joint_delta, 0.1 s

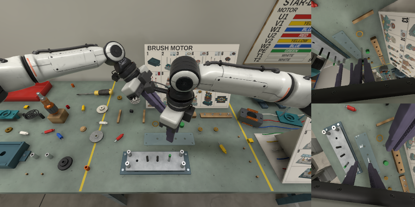R joints 79 25 -84 109 82 -94 23, 391 -62 97, 0 0 -100, 87 -50 0, 34. L joints 86 25 -95 76 124 -63 112, 488 -24 125, -20 -61 -77, 95 -32 1, 6. Torso joints 382. Base. Head 0 48. Camera 149 0 529, 67 0 -74, 0 -100 0

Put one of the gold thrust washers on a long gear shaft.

R503566506459502511393500 L502592490641495511502494 T501 B500500500
